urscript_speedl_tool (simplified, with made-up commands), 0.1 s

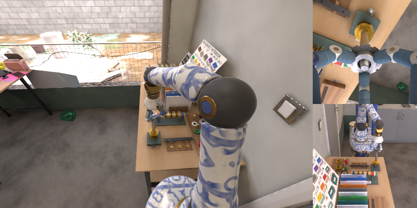R -16 512 451, -1 100 0, -100 -1 3, 30, tips 0 -24 132, 20 10 131, -19 10 131. Base. Camera 735, 0 68 74, 100 0 0

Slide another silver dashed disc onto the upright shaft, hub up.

speedl(in_tool([-0.011, -0.009, 0.014, 0.00, 0.00, 0.00]), a=5)
rq_move(228)
set_thumb([0.000, 0.000, 0.000])
set_index([0.000, 0.000, 0.000])
set_middle([0.000, 0.000, 0.000])
set_base([0.000, 0.000, 0.00])
